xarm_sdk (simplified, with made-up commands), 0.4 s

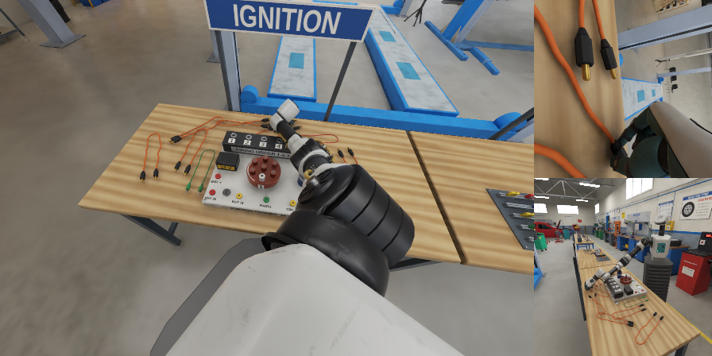R 415 -766 15, -24 -52 -82, 91 -43 0, 4, tips 14 34 125, 15 63 127, 6 43 75, -10 40 66, -22 39 59. Base. Head -52 55. Camera 51 -62 640, 32 -45 -83, -79 -61 3
arm.set_servo_cartesian([415.1, -765.7, 14.7, 179.8, 35.2, 64.7])
arm.set_gripper_position(35)
arm.move_thumb(14.5, 34.0, 125.3)
arm.move_index(15.0, 62.7, 126.8)
arm.move_middle(6.4, 43.1, 74.7)
arm.move_ring(-10.2, 40.1, 66.0)
arm.move_little(-21.6, 39.3, 59.2)
base.move(0.0, 0.0, 0.0)
head.move(-52.3, 55.1)

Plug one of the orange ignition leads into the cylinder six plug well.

arm.set_servo_cartesian([413.4, -765.9, 11.8, 180.1, 35.1, 64.8])
arm.set_gripper_position(0)
arm.move_thumb(17.7, 62.8, 112.7)
arm.move_index(20.1, 35.1, 113.7)
arm.move_middle(6.4, 43.3, 70.1)
arm.move_ring(-10.1, 40.0, 61.3)
arm.move_little(-20.6, 39.3, 56.2)
base.move(0.0, 0.1, 0.0)
